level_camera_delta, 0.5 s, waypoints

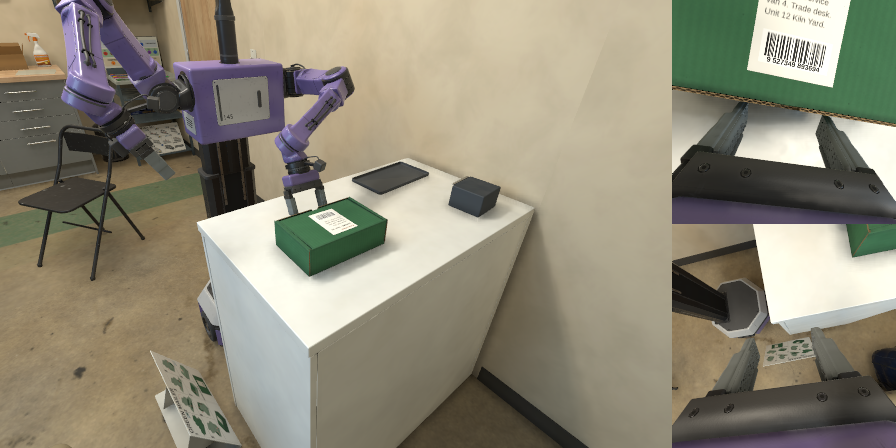R -412 344 796, 39 87 30, 62 0 -79, 64. L -55 496 852, 25 91 -33, -79 0 -61, 84. Base. Camera 1442, 2 52 85, 100 -4 0

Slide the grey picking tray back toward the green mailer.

R500500500 L491472514500502499460 B500500500
